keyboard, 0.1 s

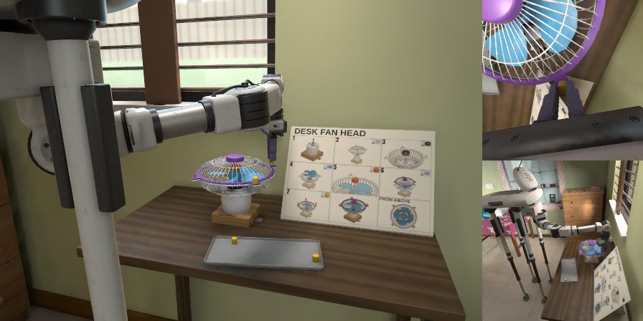R 93 287 1135, 0 100 0, -16 0 99, 14. Base. Camera 1234, -1 26 97, 100 2 0

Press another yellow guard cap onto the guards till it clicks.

> f5 x14
